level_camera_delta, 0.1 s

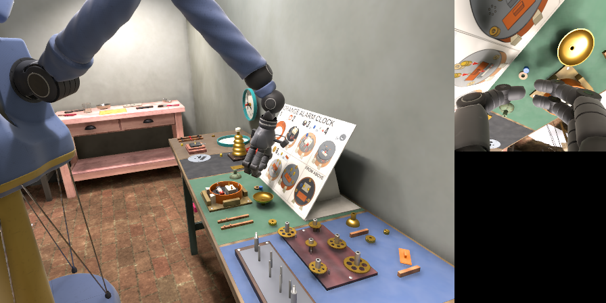R 82 410 969, -22 97 9, -56 -5 -83, 12, tips 0 -19 159, 15 16 160, -15 15 160. Base. Camera 1281, -2 32 95, 100 6 0

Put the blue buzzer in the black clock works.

R505511502502495501497t500503499i500498500m500498500 B500500500
